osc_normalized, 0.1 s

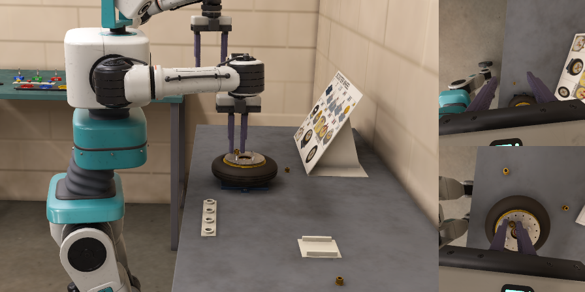R 418 51 948, 0 0 -100, 100 -10 0, 22. L 390 336 1151, 0 0 -100, 100 6 0, 76. Base. Camera -3 -1583 1486, 21 93 -30, 98 -21 2

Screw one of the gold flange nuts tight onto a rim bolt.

[0.000, 0.000, 0.000, -0.005, -0.001, 0.346, 0.65, 0.000, 0.000, 0.000, 0.000, 0.000, 0.000, -0.18, 0.000, 0.000, 0.000]
